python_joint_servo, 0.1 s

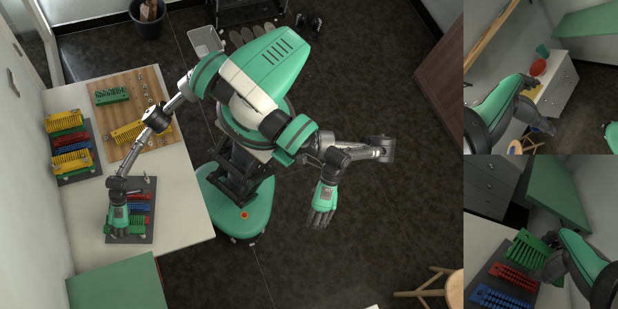R joints 49 20 -33 70 49 -69 -20, 616 -117 136, 0 -1 -100, 74 67 -1, 65, tips 15 7 125, 21 87 125, 4 88 125, -13 88 122, -27 87 110. L joints 93 129 -34 140 109 -98 44, 197 401 482, 1 0 -100, -87 -50 -1, 96, tips 15 12 123, 21 -106 124, 4 -106 125, -13 -107 122, -28 -104 102. Torso joints 334. Base. Camera 727 388 1766, -35 -22 -91, -65 75 7
right.servo_j([0.852, 0.343, -0.583, 1.227, 0.859, -1.201, -0.355])
right.gripper.move(0.065)
right.move_thumb(0.015, 0.007, 0.125)
right.move_index(0.021, 0.087, 0.125)
right.move_middle(0.004, 0.088, 0.125)
right.move_ring(-0.013, 0.088, 0.122)
right.move_little(-0.027, 0.087, 0.110)
left.servo_j([1.617, 2.259, -0.593, 2.435, 1.897, -1.702, 0.772])
left.gripper.move(0.096)
left.move_thumb(0.015, 0.012, 0.123)
left.move_index(0.021, -0.106, 0.124)
left.move_middle(0.004, -0.106, 0.125)
left.move_ring(-0.013, -0.107, 0.122)
left.move_little(-0.028, -0.104, 0.102)
torso.move(0.334)
base.move(0.000, 0.000, 0.000)

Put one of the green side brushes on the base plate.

right.servo_j([0.822, 0.331, -0.590, 1.185, 0.851, -1.142, -0.384])
right.gripper.move(0.050)
right.move_thumb(0.018, 0.064, 0.105)
right.move_index(0.021, 0.055, 0.119)
right.move_middle(0.004, 0.070, 0.122)
right.move_ring(-0.012, 0.079, 0.121)
right.move_little(-0.027, 0.084, 0.110)
